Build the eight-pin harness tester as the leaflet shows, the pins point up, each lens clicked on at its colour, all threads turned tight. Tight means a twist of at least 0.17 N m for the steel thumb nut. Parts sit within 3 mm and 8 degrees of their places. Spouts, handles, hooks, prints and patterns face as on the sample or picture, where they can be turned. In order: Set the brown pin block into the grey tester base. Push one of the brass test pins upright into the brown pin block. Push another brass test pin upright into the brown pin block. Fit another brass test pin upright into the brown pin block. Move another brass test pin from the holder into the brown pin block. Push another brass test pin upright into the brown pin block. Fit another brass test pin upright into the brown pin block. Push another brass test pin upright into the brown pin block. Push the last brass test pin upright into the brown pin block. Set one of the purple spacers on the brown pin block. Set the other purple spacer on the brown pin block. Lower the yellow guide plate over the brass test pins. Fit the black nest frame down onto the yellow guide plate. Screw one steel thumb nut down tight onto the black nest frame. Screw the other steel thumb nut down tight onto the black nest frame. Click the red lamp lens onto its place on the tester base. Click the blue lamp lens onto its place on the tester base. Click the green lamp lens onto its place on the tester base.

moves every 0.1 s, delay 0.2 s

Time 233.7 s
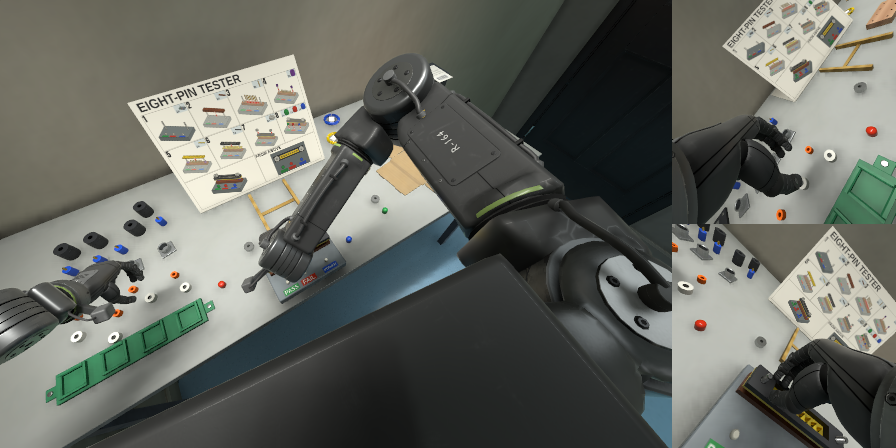C559 R469637311500600500446500584011t513527604i520552606m505551605r492534555l482533550e530553335 L401624288500600500522500402030t513482605i520439606m506440606r492467555l482467550e382552199

hold
hold
R502493499e499493500
R502487499e499488500
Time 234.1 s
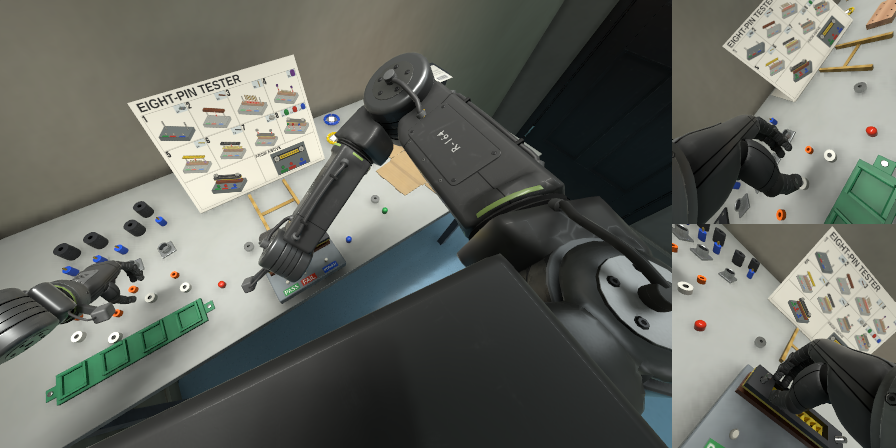C559 R469636311500600500446500584011t513527604i520551606m505551605r492534555l482533550e530553335 L401624288500600500522500402030t513482605i520439606m506440606r492467555l482467550e382552199

R503480500e503483502
R507477503e507476502
R518481510e518476504
R528487517e530478506
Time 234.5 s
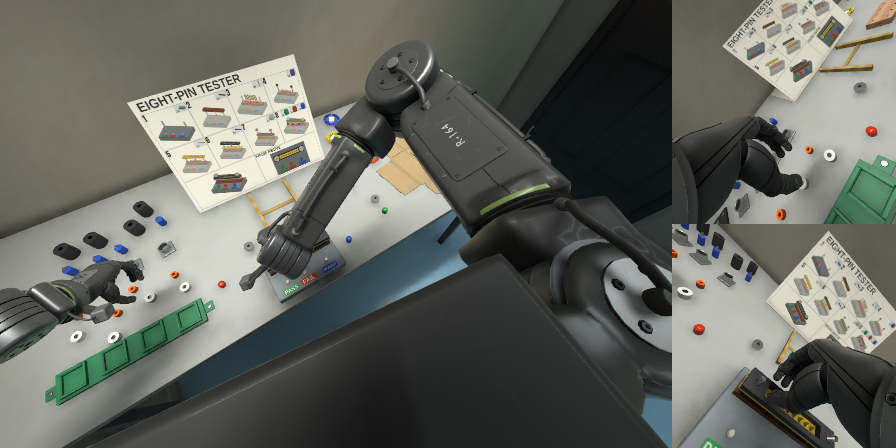C559 R470632311500600500446500584011t513527604i520551606m505551605r492534555l482533550e530550335 L401624288500600500522500402030t513482605i520439606m506440606r492467555l482467550e382553199

R531494519
R526497516
R516500509
hold
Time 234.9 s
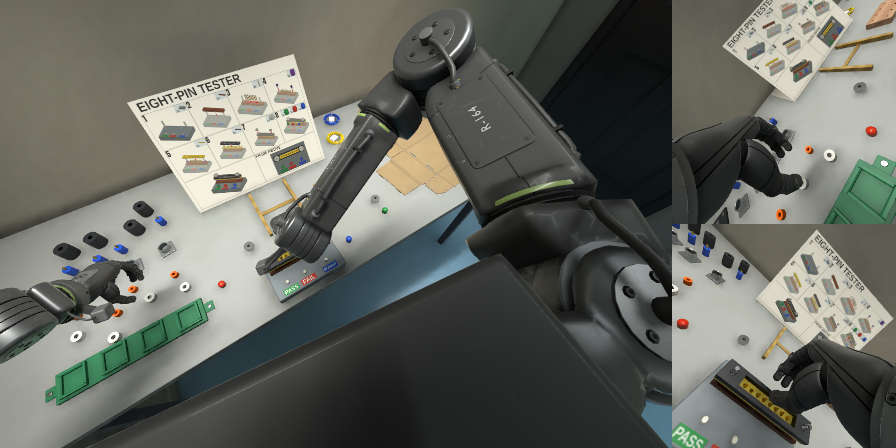C559 R478628316500600500446500584011t513527604i520551606m505551605r492534555l482533550e539543337 L401624288500600500522500402030t513482605i520439606m506440606r492467555l482467550e382552199

R503500500
hold
hold
hold
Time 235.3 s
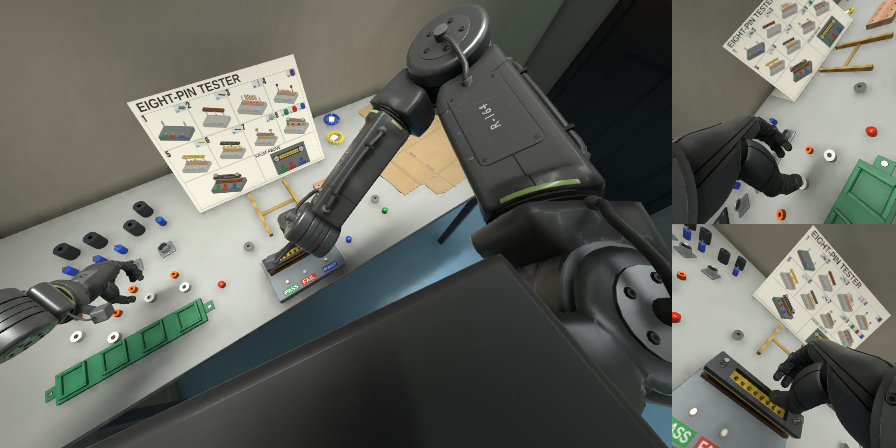C559 R480628318500600500446500584011t513527604i520551606m505551605r492534555l482533550e543542337 L401624288500600500522500402030t513482605i520439606m506440606r492467555l482467550e382552199

hold
R500500500
R500501501
hold
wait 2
